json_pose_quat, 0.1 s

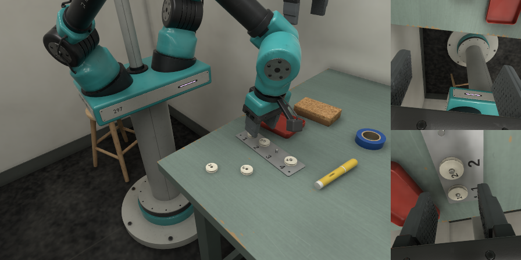R 599 67 851, -21 1 -98, -4 -100 0, 48. L 525 279 1062, 0 0 -100, 0 -100 0, 94. Camera 999 -349 1258, -71 40 -58, 55 83 -9
{"right": {"position": [0.599, 0.067, 0.851], "rotation": [0.001, -0.994, 0.019, 0.106], "gripper": 0.048}, "left": {"position": [0.525, 0.279, 1.062], "rotation": [0.000, 1.000, 0.000, 0.000], "gripper": 0.094}}

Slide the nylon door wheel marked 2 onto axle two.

{"right": {"position": [0.582, 0.068, 0.891], "rotation": [0.002, -0.994, 0.019, 0.105], "gripper": 0.080}}
